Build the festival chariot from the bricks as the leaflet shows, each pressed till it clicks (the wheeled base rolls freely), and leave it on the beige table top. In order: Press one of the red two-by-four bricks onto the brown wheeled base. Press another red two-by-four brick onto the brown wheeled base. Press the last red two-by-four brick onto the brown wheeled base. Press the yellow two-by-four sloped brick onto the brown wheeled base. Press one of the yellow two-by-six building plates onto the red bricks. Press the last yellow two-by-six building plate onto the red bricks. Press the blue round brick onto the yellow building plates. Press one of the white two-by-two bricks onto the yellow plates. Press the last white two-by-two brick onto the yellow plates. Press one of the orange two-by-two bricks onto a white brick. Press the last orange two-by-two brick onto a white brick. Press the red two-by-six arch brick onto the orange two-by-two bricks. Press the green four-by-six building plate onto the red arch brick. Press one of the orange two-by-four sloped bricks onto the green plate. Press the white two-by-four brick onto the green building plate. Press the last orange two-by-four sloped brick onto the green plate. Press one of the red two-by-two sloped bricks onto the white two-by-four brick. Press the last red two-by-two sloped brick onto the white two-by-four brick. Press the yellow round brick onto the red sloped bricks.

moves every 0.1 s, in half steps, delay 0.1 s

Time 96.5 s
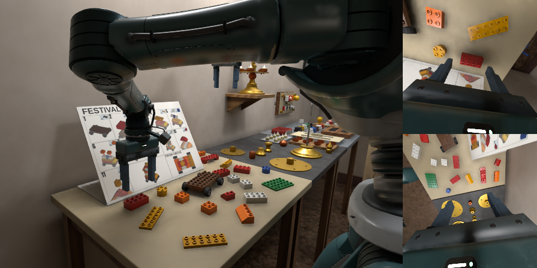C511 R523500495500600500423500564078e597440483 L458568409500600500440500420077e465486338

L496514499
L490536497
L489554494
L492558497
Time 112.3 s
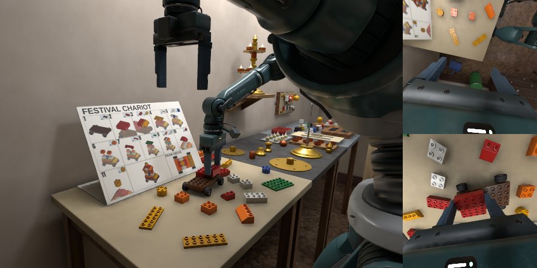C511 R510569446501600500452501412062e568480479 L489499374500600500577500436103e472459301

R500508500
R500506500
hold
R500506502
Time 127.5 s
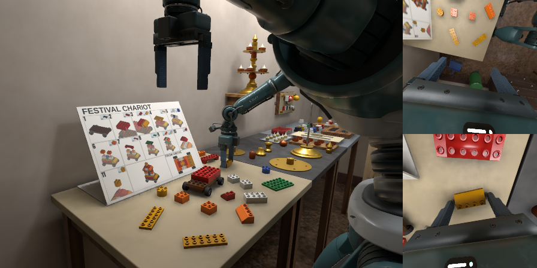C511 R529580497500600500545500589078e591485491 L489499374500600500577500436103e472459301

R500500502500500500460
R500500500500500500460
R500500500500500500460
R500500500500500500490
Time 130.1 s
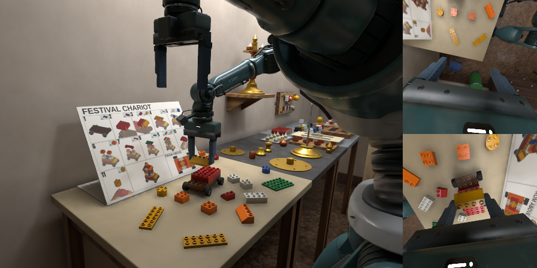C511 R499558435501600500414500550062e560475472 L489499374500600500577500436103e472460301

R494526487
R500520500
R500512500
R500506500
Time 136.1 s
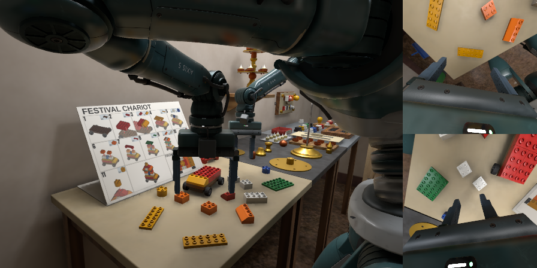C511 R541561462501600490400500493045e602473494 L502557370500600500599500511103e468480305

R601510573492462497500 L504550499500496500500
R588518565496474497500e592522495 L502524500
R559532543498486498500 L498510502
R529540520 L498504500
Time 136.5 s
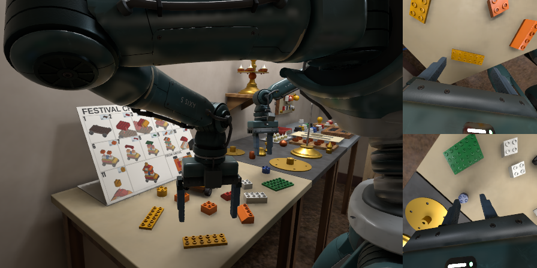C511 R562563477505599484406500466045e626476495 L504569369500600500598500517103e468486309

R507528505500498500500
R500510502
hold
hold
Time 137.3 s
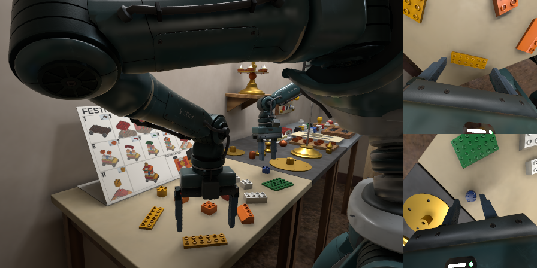C511 R566569480506599484407500464045e628478494 L503576369500600500598500517103e468489309

L500530500
L500510500
hold
L500500500500498500460
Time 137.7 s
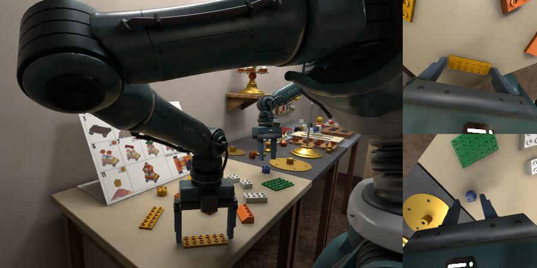C511 R566569480506599484407500464045e628478494 L503582369500600500599500517103e468492310

L500500500500498500460
L500500500500500500460
L500500500500500500460
L500500500500500500490
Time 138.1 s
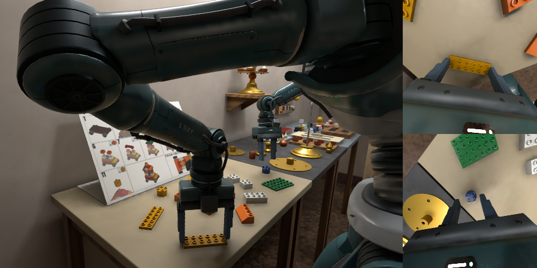C511 R566569480506599484407500464045e628478494 L503582369500600500598500518089e468492310

L500500500500500500490
L500500500500500500490
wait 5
L500474502e496484497
L501448508e494472497
L502436541500492500500e490474531
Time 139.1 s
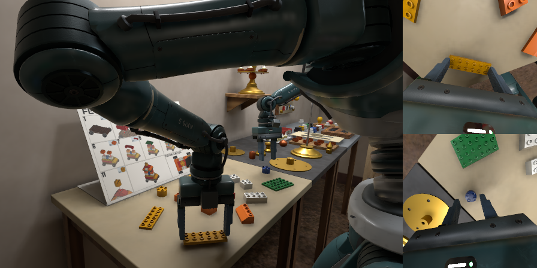C511 R566569480506599484407500463045e628479494 L503578369500600500598500518088e468491310

R500500500 L503438577500482500500
L505452606498466500500
L507468618500454500500
L509478624500448500500
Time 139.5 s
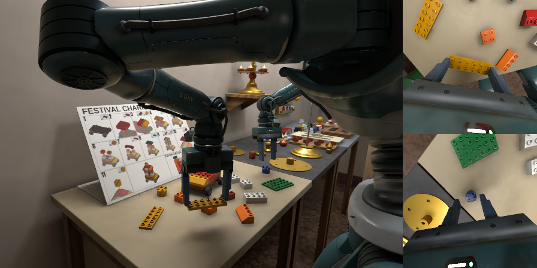C511 R566569480506599484407500464045e629479494 L504566387500600500593500536088e465487323

L507480624500446500500e510502615
L508480626500446500500
L506478626502446502500
L507480624502448500500
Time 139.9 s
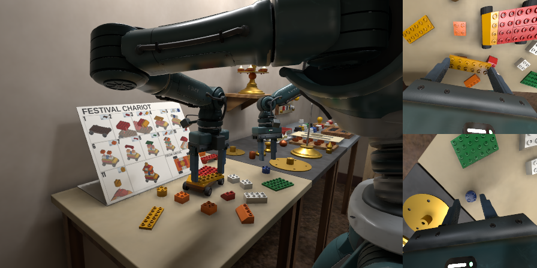C511 R566569480506599484407500464045e629479494 L506562411500600499575500566088e467488348

L507484622502454500500
L507502606502472500500
L504522583502488500500
L501530547502496500500
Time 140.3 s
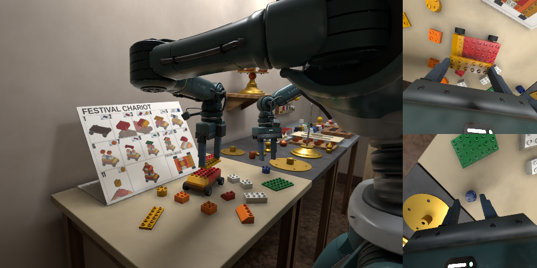C511 R566569480506599484407500464045e629479494 L508559437500600500550500587088e476490369

L498528514
L496522497
L498514498
hold
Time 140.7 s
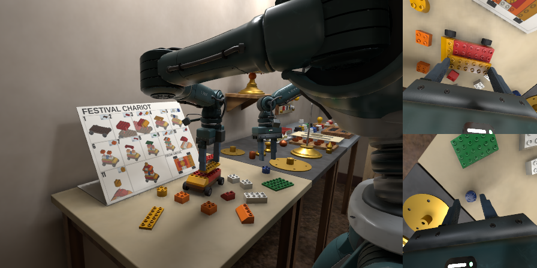C511 R566569480506599484407500464045e629479494 L508565442500600500548499588088e480493373

L500502500
hold
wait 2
L502502500500498502500
L506502501499496504500
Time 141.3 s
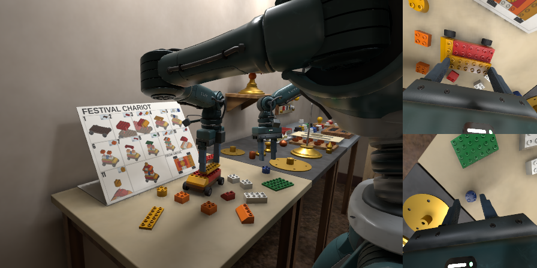C511 R566569480506599484407500464045e629479494 L508565442500600500548500588088e480494373

L506502501
L502502500
L500506500
L500510500
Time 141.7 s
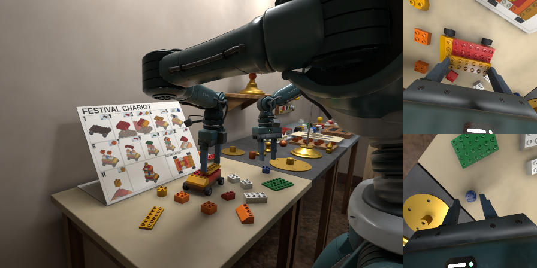C511 R566569480506599484407500464045e629479494 L509566443498600500547501588088e481494374

L500508500
L500506500
L500506500
hold
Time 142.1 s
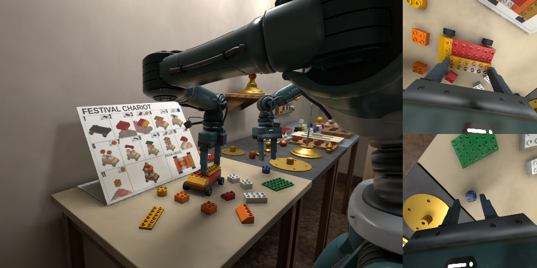C511 R566569480506599484407500464045e629479494 L509567443499600501547500588088e481494374

hold
hold
hold
L498504498
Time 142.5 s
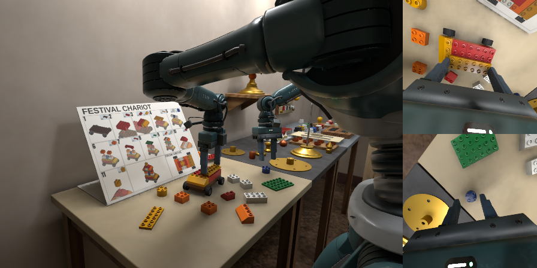C511 R566569480506599484407500464045e629479494 L509567443499600501547500588088e481494374

L498500498
L498498498
L500496500500500502500
L502496502
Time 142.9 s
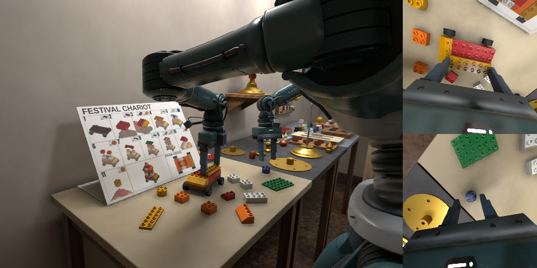C511 R566569480506599484407500464045e629479494 L509567443498600500547501588088e481494374

hold
L500500502
L500504502
L500506500
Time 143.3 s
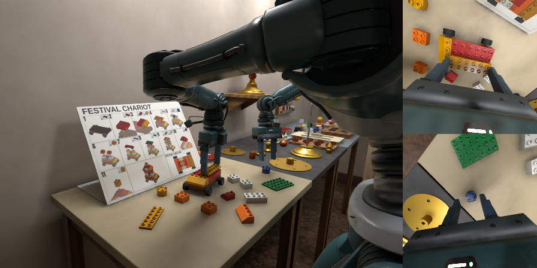C511 R566569480506599484407500464045e629479494 L509567443498600500547501588088e481494375

L500506500
L500506498
hold
L500506498
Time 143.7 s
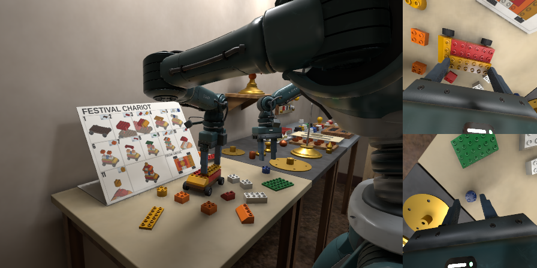C511 R566569480506599484407500464045e629479494 L509567443498600501547500588088e481494375

hold
hold
hold
L500504498
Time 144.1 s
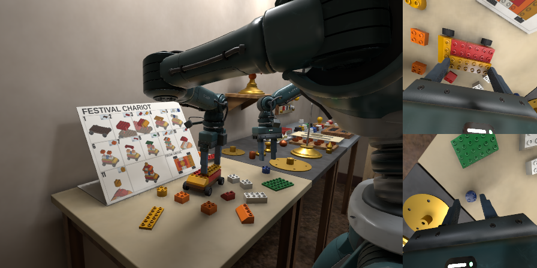C511 R566569480506599484407500464045e629479494 L510567443498600501547500588088e481494374

L500500498
L500498498
L500496500
L500496500
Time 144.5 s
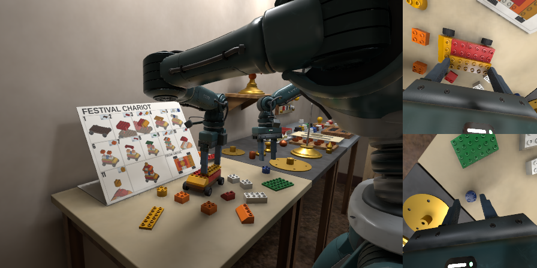C511 R566569480506599484407500464045e629479494 L510567443498600500547501588088e481494375

hold
L498500498
L498502498
L500506500
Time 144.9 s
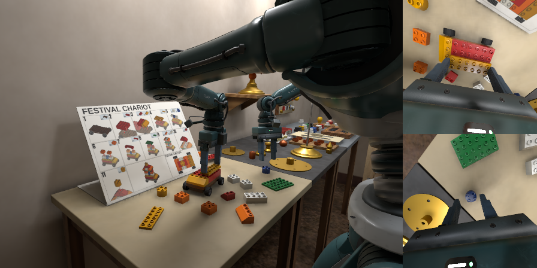C511 R566569480506599484407500464045e629479494 L509567443498600500547501588088e481494374

hold
L500506500
hold
hold
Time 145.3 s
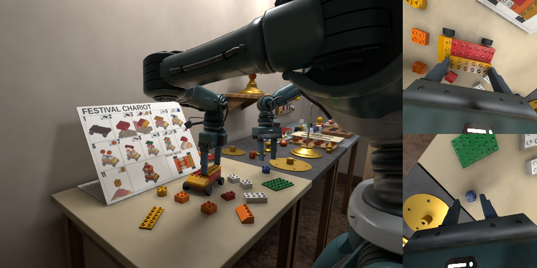C511 R566569480506599484407500464045e629479494 L509567443498600501547500588088e481494375

hold
hold
L500514500
L500524500
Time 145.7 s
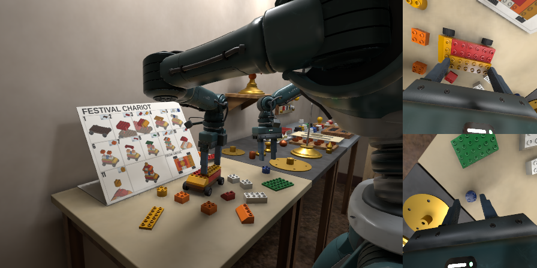C511 R566569480506599484407500464045e629479494 L510567443498600501547500588088e481494374

L498530498
L497538495
L497542493
L497542493
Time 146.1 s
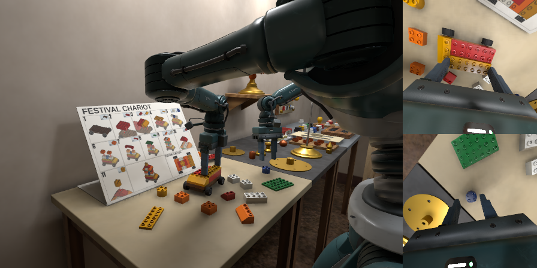C511 R567569479506599484407500464045e628479494 L510568443498600502547499588088e482495375

L497542493
hold
hold
hold
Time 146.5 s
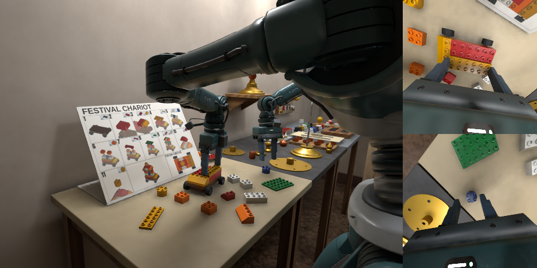C511 R567569479506599484407500464045e628479494 L510569444498600502547500588088e482495375

hold
L497522492
L497506492
L497502493
L498500498496500499513
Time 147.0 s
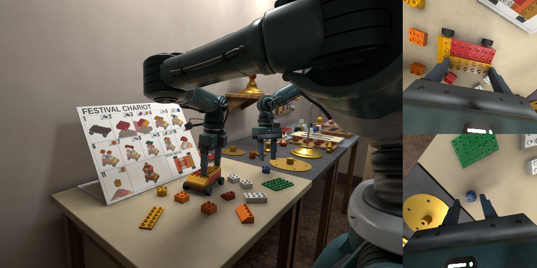C511 R566569480506599484407500464045e629479494 L509569443498600501547500588088e481495374

hold
L502500500
hold
L500494498
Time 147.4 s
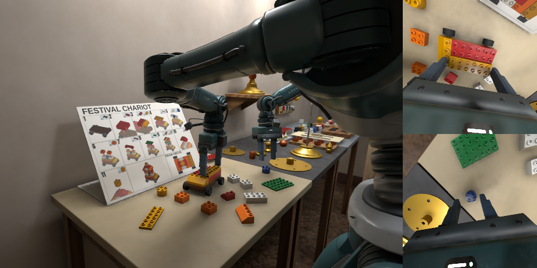C511 R566569480506599484407500464045e629479494 L510568443498600500547501588101e481495375

L496472497
L490452488
L466452455502494500500
L441468417500488498503
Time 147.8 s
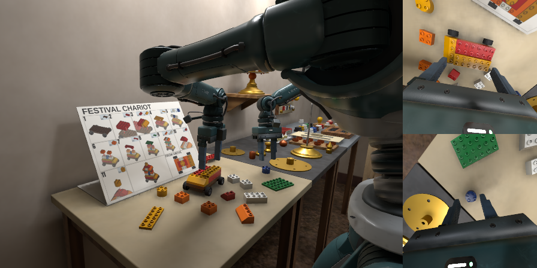C511 R566569480506599484407500464045e629479494 L508561441498600500547501588101e480492373

L428488397500482498500e445482391
L425504390500476498500e454484384
L422510392498474498500e466490384
L422512392498474498500
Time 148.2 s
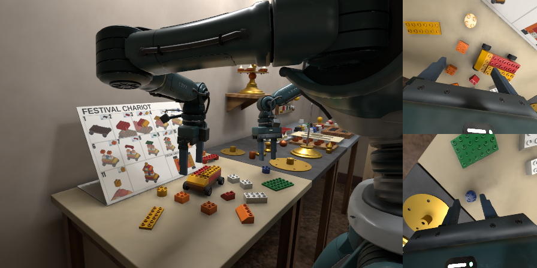C511 R566569480506599484407500464045e629479494 L492560418499600501533500594104e468488351

L424516392500476500500
L428520397500480500500
L445530421498488498500
L465540451498494500500
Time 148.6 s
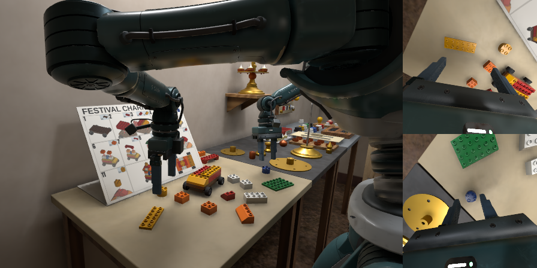C511 R566569479506599484407500464045e629479494 L475563396500600501517499599104e465487325

L481536477
L493522493
L500510500500500500500
L502504500
